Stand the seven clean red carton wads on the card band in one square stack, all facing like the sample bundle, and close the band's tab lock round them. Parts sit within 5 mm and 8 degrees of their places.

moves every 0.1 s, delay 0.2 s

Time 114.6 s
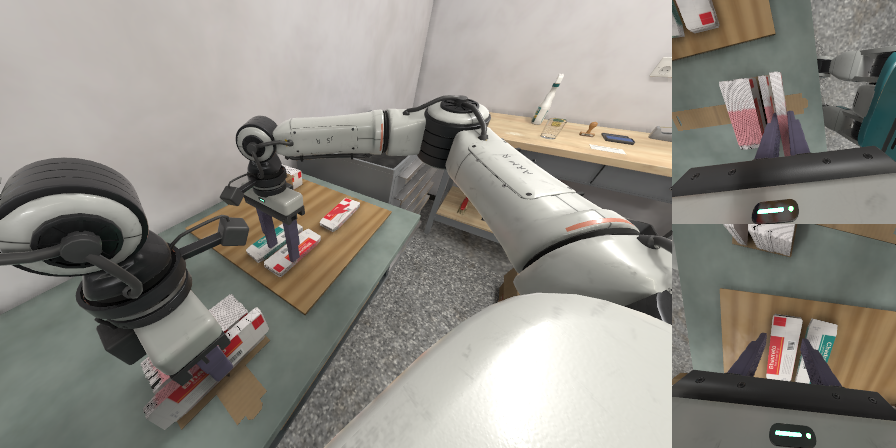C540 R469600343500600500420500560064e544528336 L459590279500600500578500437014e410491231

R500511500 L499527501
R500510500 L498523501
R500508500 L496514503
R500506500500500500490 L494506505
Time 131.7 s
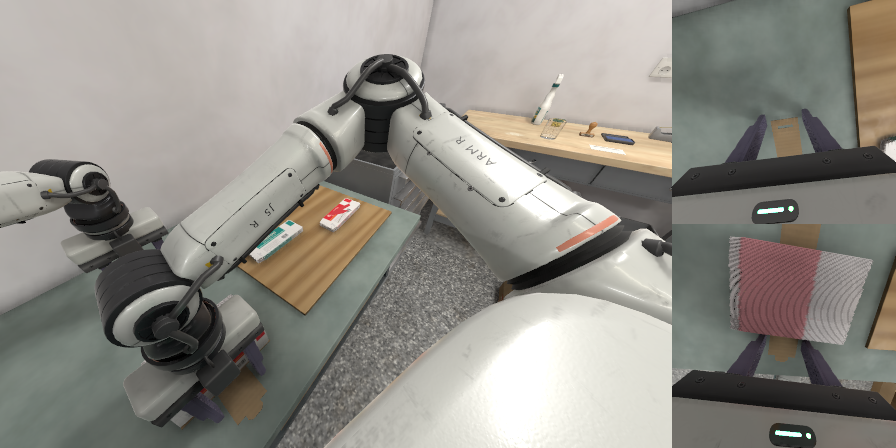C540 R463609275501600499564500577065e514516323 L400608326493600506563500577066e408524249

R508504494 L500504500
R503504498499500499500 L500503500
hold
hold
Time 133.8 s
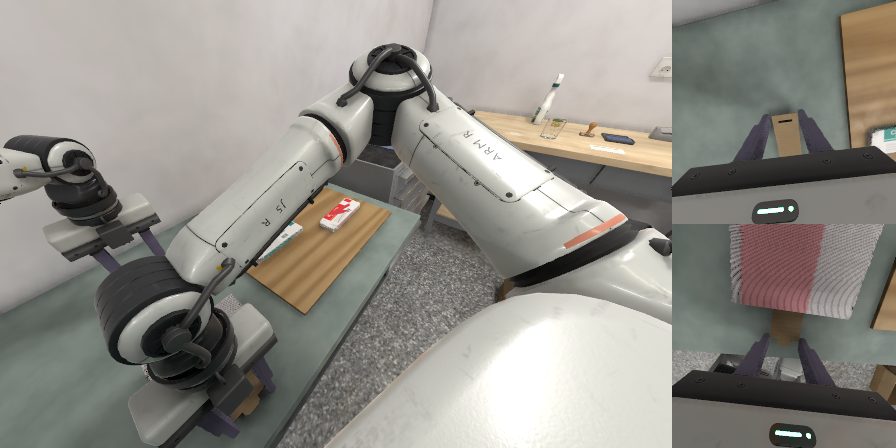C540 R468606271504600497564500577054e515514323 L401597325493600506563500578052e408518247

R495492504 L512478490
L504494497
hold
R500500500 L500501500500500500514
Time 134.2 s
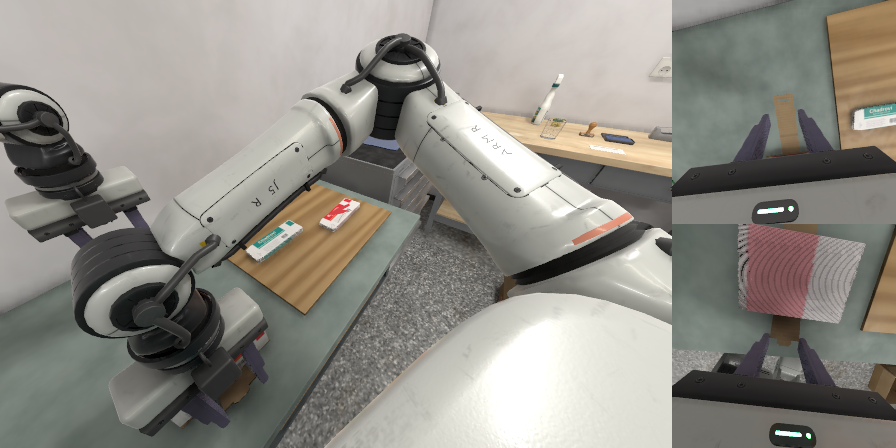C540 R466601272504600497564500577053e516512323 L407583320493600506563500578052e407507242

R498498501 L499505501
R496496503 L496510503
R495494504 L494518505
R494494505 L492524507
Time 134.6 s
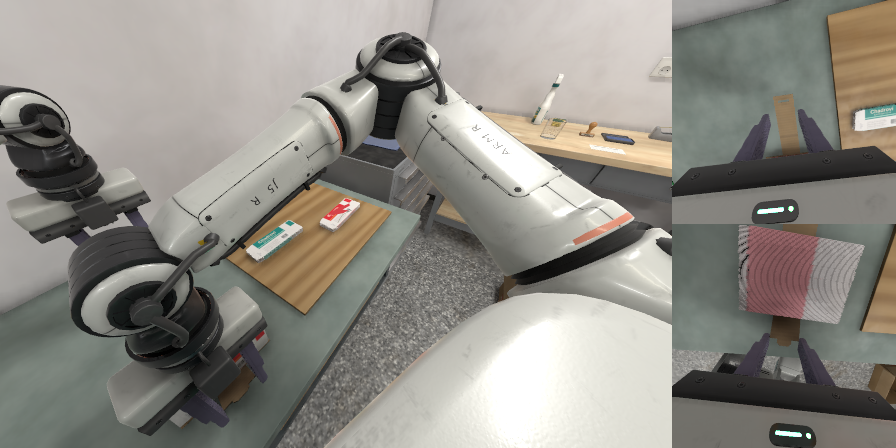C540 R466601273504600497564500577053e516511323 L407584320493600506563500578055e407508242

R493494506 L491528507
R492495506 L491528507
R492496507 L491527507500500500500
R492497507 L491527508
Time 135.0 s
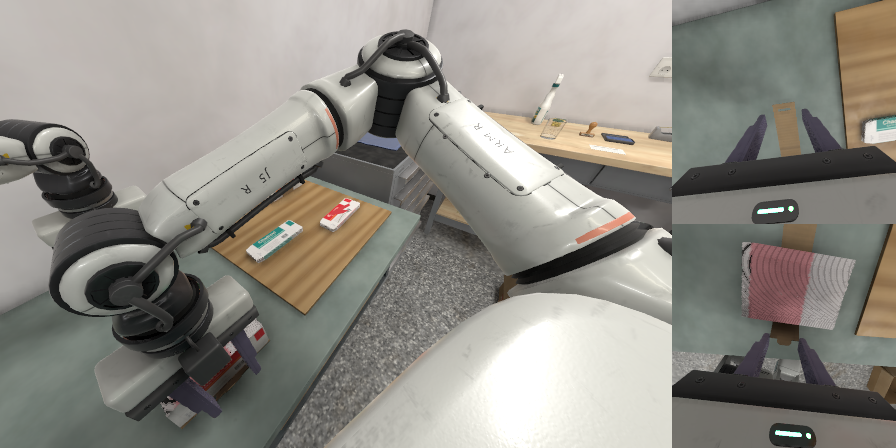C540 R463598275504600497564500577054e517511323 L403595323493600506563500578066e407514245

R493498506 L493524506
R494499505500500500513 L495519504
L497514503500500500500
R499501501 L499511501
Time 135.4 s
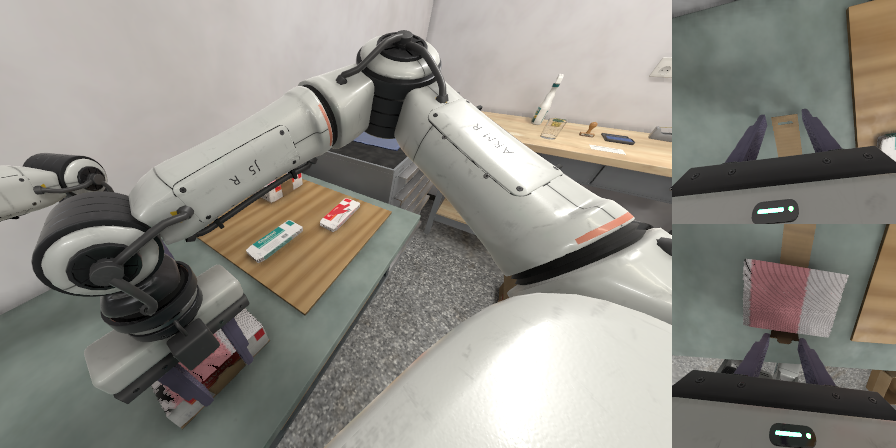C540 R460597277504600497564500577053e516511323 L400606326493600505563500578066e408522248

L500507500
L500505500
hold
L500502500500500500486
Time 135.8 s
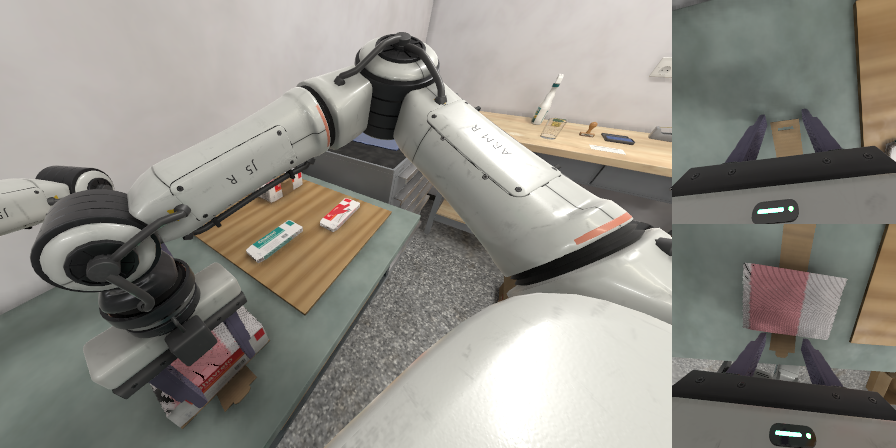C540 R459597278504600497564500577067e516511323 L399610326493600505563500578066e408526249

hold
hold
hold
hold
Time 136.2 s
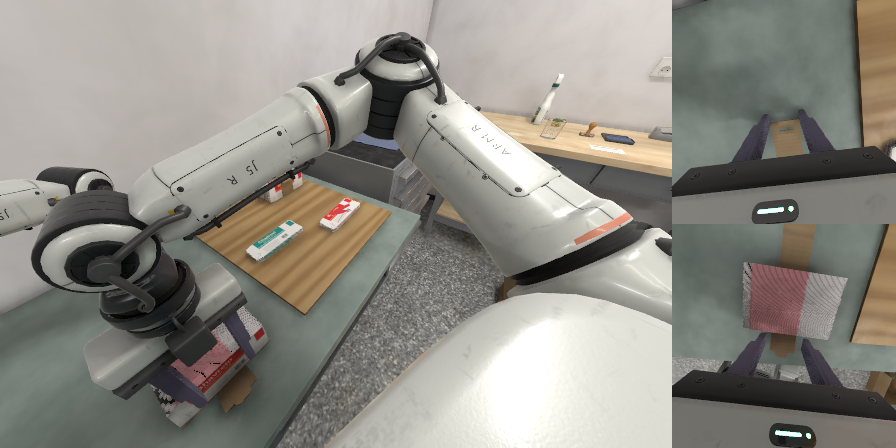C540 R459597278504600497564500577067e516511323 L399610326493600506563500578053e408526250

hold
L500501500
L501495500
L501485500
L503472498
L505462496
L509457492
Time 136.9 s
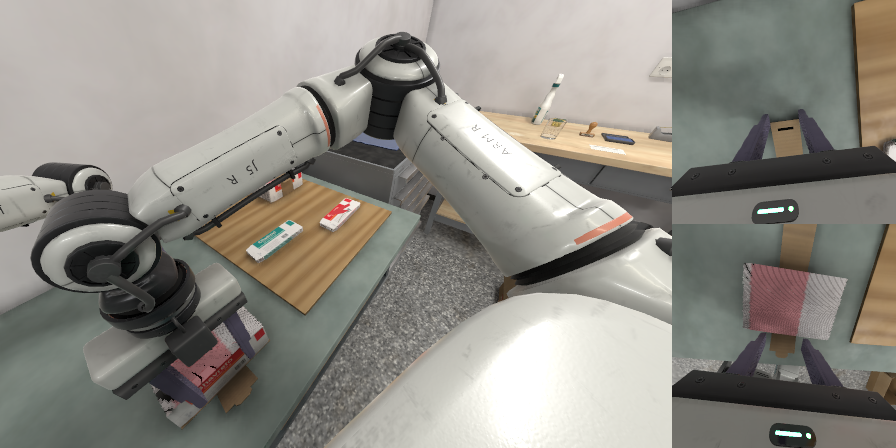C540 R459597278504600497564500577067e516511323 L400608326493600505563500578054e408525249

L513456489
L518457486
L522459483e502467484
L526462479
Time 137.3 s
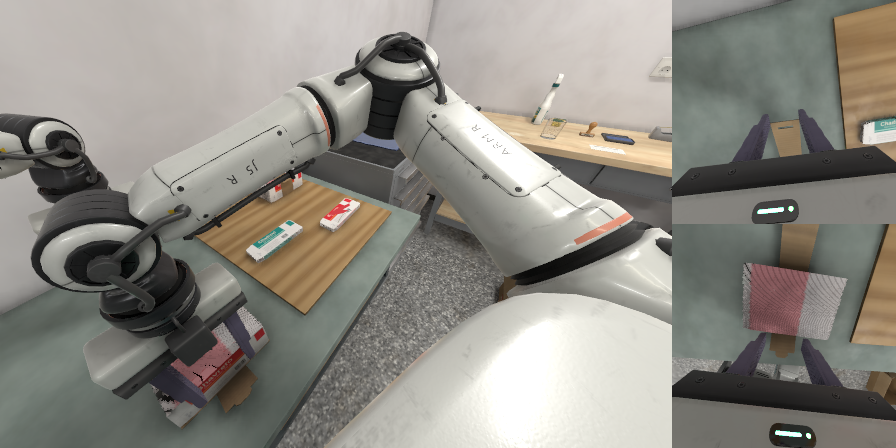C540 R459597278504600497564500577067e516511323 L405588322493600506563500578054e407510243

L529466476
L530473476
L529479477
L525485480
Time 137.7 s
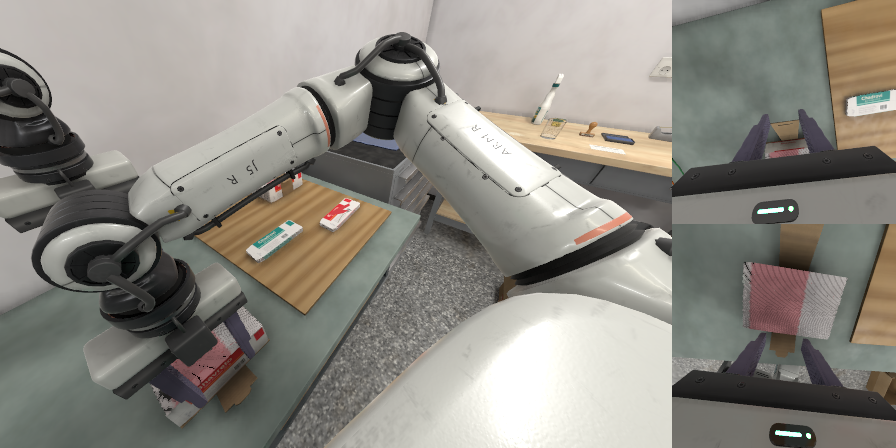C540 R459597278504600497564500577067e516512323 L415573314493600506563500578054e407500236

L519491485499500500512
L511496491
hold
L500499500500500499500
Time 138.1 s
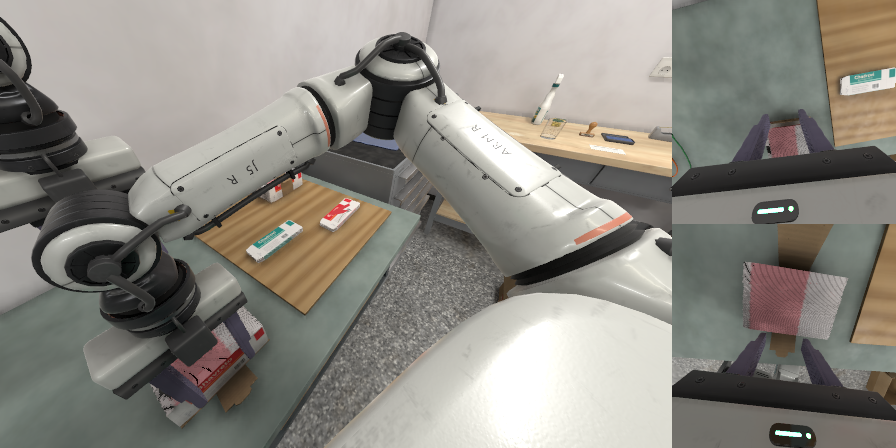C540 R459597278504600497564500577067e516512323 L425567306492600506563500578054e408493230

hold
L500501500
hold
hold
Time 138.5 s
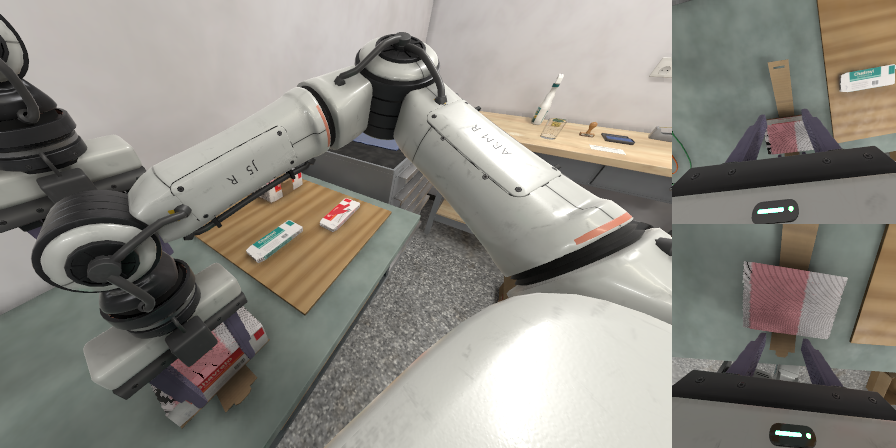C540 R459597278504600497564500577067e516511323 L426566305493600506563500578066e408492230

R504497494497501503500 L493504505
R508494488494501505500 L486507511500500500460
R512495487491502508500 L479512518500500500460
R515498488488502511460 L473515522500500500460
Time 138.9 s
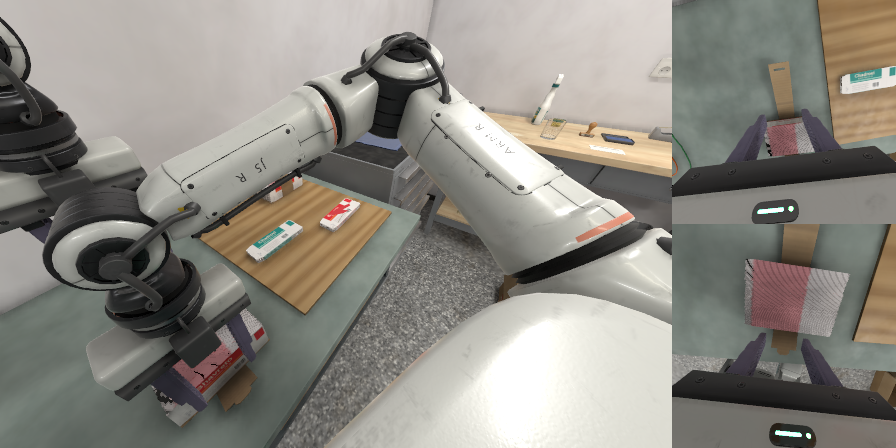C540 R461595275500600492564506576067e520512325 L423568307493600506563500578066e407494231

R516503492487502512460 L470517524500500500460
R515506496487502512460 L469516525500500501462
R515507497487502512460 L469516525
R516507499487502512463 L470517524
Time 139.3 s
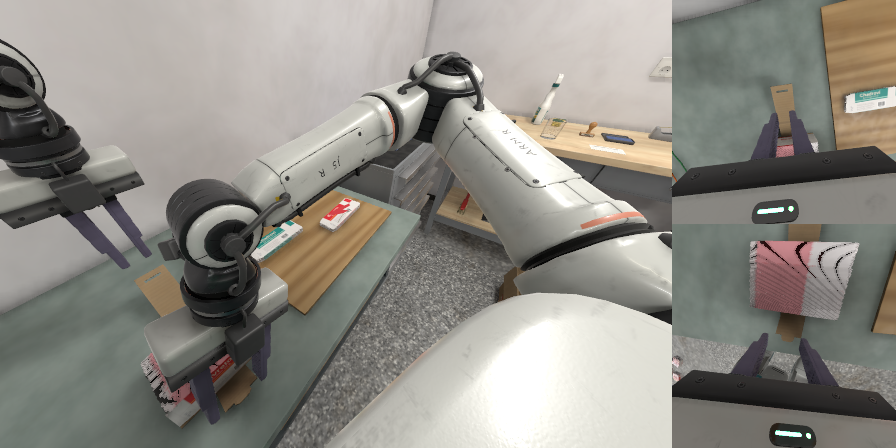C540 R467596272484596477564528572048e533516331 L412574316494600505563500578011e407501237

R516508500488502512500 L473519522
R514509501488502512500 L477521519501500500500
R509513501487502512500 L485529512
R504518502488502512500 L493536505
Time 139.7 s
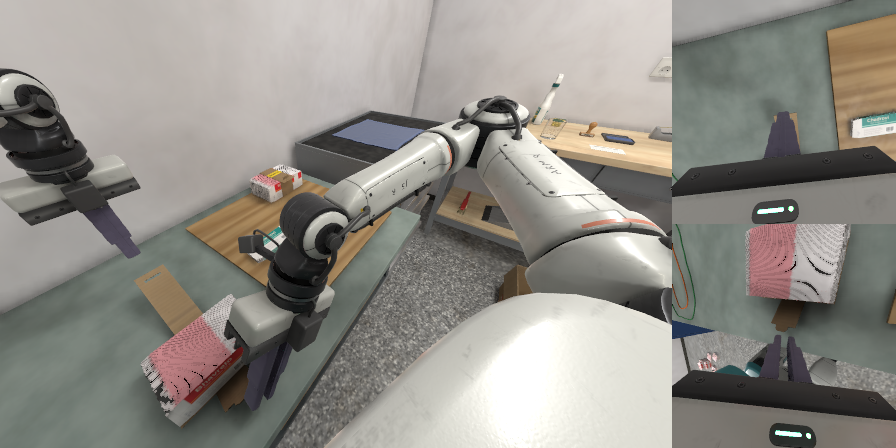C540 R473599271466585461558552562001e557528336 L400582326493600505563501578000e410512247

R499518504489501512500 L498539502
R495514507490501511500 L500537500
R490506510493501507500 L504524497
R487498512497501503500 L507505494500500500500
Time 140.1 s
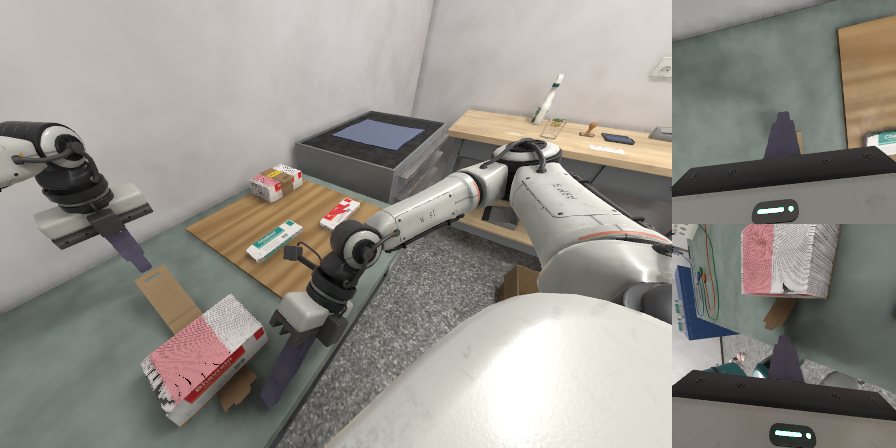C540 R474607273449567447547574548000e578544332 L397599328494600505563500578000e410523250

R487491511 L511484491499500499500e498482493
R489487509e492491504 L515471489499500498500
R489488510 L518466486499500498500
R488491510 L520467483498500498500
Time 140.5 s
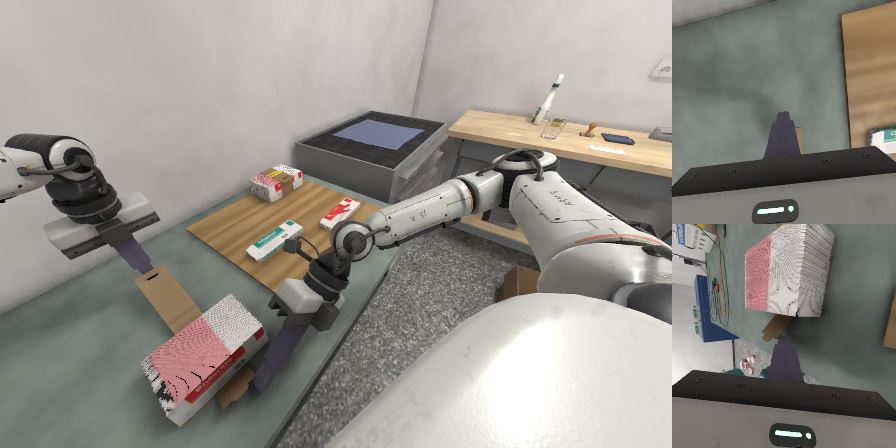C540 R469604278446564445545577546000e577545332 L401597325494600505563500578000e409520248

R488494509 L522469483498500498500
R490497507 L523472481498500498500
R493499505 L526476479498500498500
R496500504 L527479478498500498500
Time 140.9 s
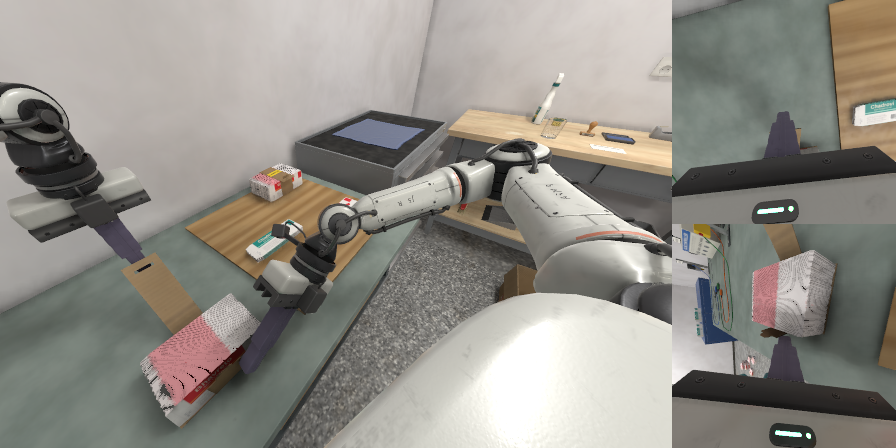C540 R464600282447564445545577546000e573542334 L410582318497600503563500578000e407509242

L529482477498500498500
L530486476
L530490476499500499500e500481486
L531494475
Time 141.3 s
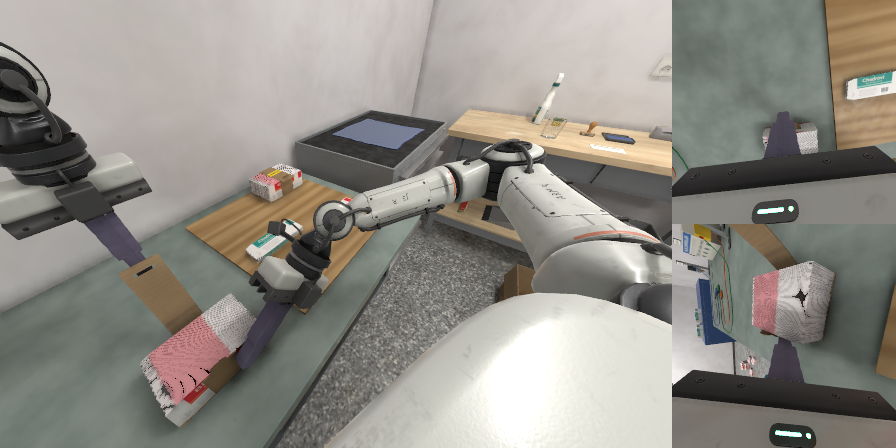C540 R463600283447564445545577546000e571543334 L422573308499600501563500578000e406500235

L531500475
L530505476
L529511477
L528517478
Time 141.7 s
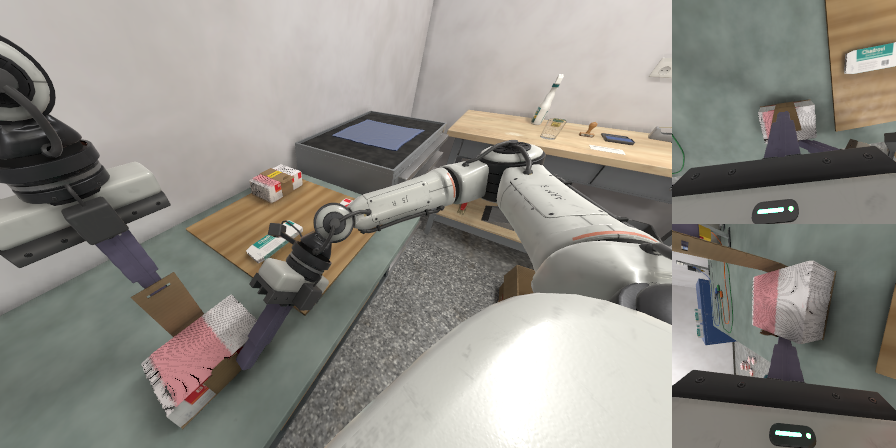C540 R463601283446564445545577546000e571543334 L436573297499600500563500578000e406493229

L525524480
L521528483
L516529487
L511526491
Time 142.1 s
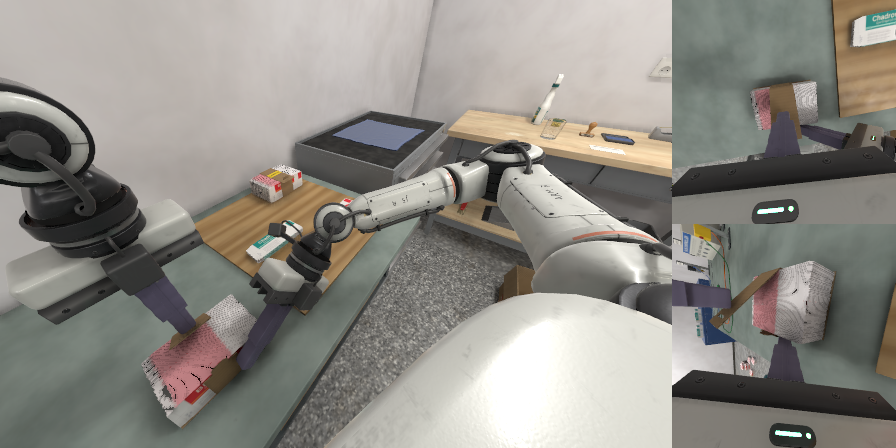C540 R463601283446564445545577546000e571543334 L447581288499600500563500578000e407491228

L506517495e503502505
L503509498
hold
L500501500
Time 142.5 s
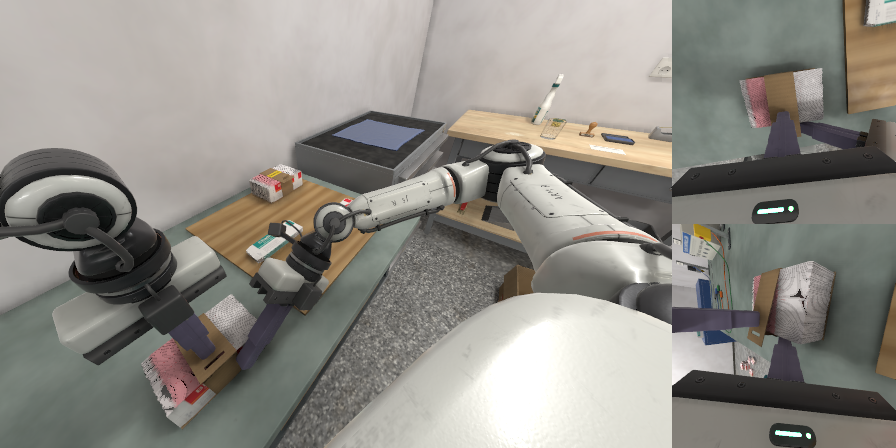C540 R463601283446564445545577546000e571543334 L451590284500600500563500578000e408493231

hold
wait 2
L500502500
L500503500
L500505500
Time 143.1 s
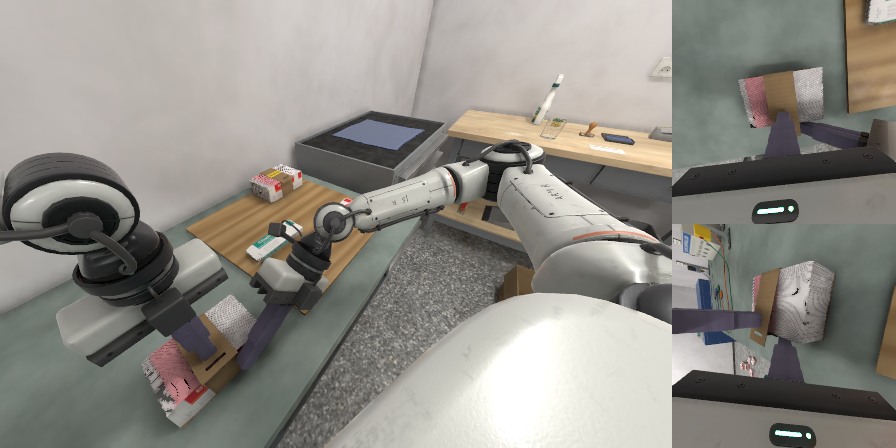C540 R463601283446564445545577546000e571543334 L452591284500600500563500578000e408493231

L501506500
L501506499
L500505499
L500504500
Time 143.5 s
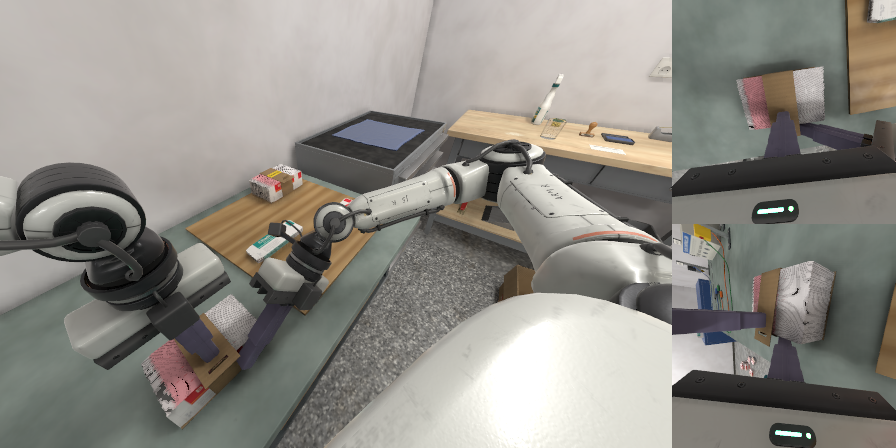C540 R463601283446564445545577546000e571543334 L452593284500600500563500578000e408494232

L500504501
L500503501
L500502500
L500502500
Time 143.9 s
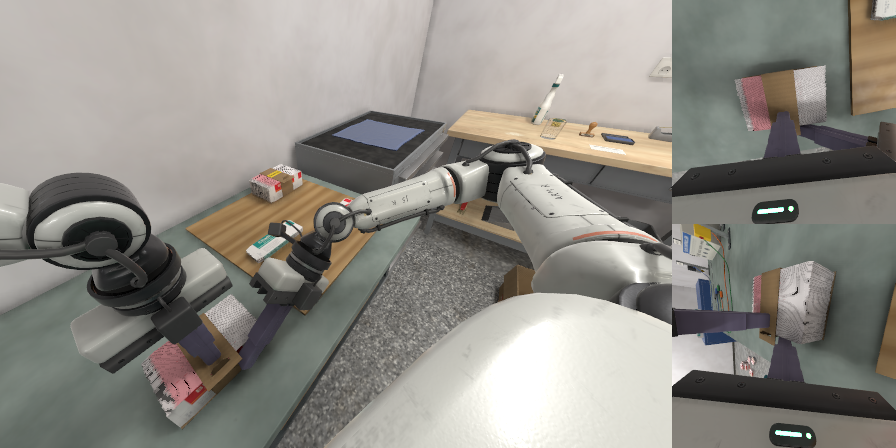C540 R463601283446564445545577546000e571543334 L452595284500600500563500578000e408494233

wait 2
L500496500
L499489500
R503498500 L496480498
R506496500 L490475494500500500540
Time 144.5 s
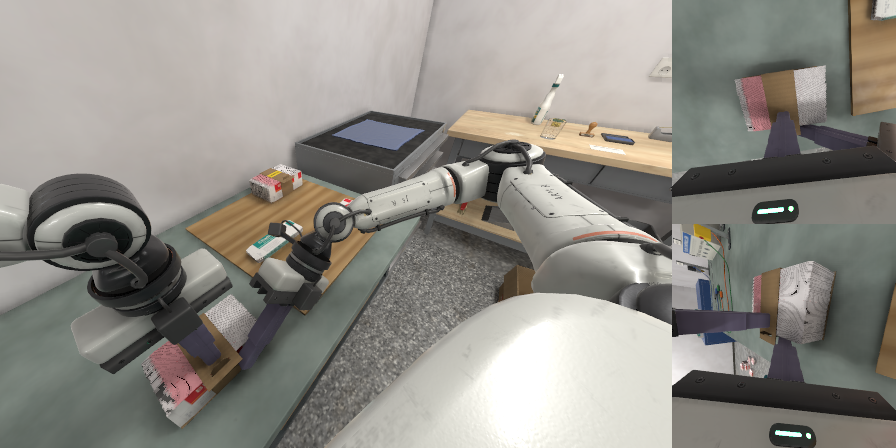C540 R463601283446564445545577546000e571543334 L452595284500600500563500578000e408494233

R508494502503499497500 L480474489500500500540
R509492503506499494540 L470473485500500500540
R509490505510499491540 L464473481500500500540
R509490508513498488540 L465475481499500500540
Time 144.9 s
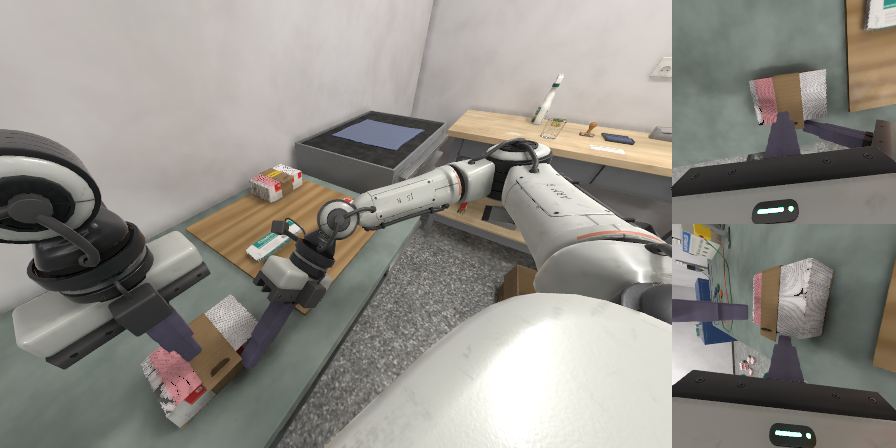C540 R466599284449567447547574549000e573540334 L445583281500600500563500578000e403491221

R509489511514498487540 L472480485499500500540
R510488513514498487540 L480485490
R511488514514498487540 L489492495
R512488515514498487530
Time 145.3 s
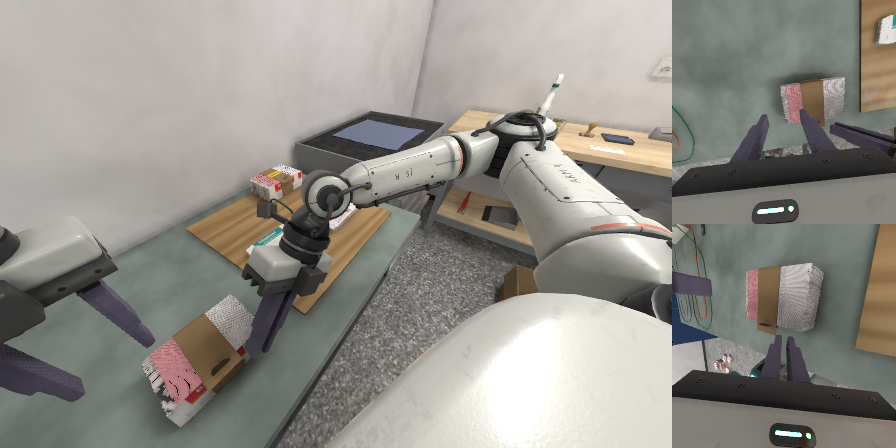C540 R470594287463584460557554562032e566528335 L432573274500600500563500578069e396491208

R512488517514498487500
R512487518514498487500
R512486519514497487500
R511487520514497488500
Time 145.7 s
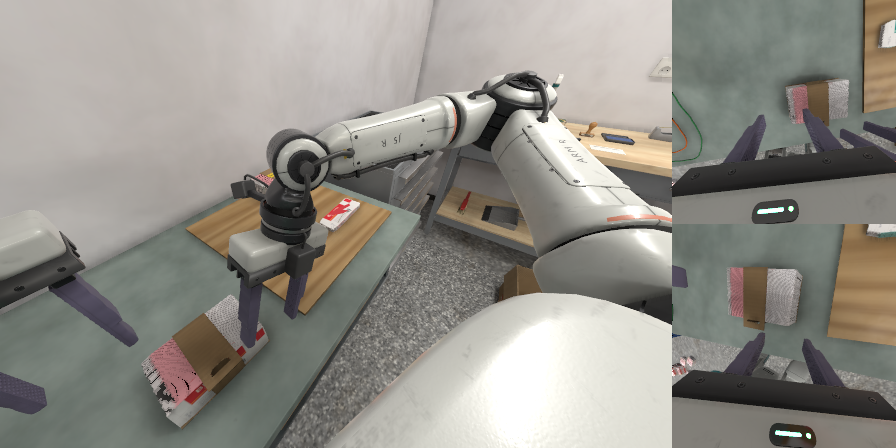C540 R475589295482596479563528573070e557517333 L430572273500600500563500578069e396491207

R509490517512498491500
R506492512509499493500
R503495506
R501499501501500499500
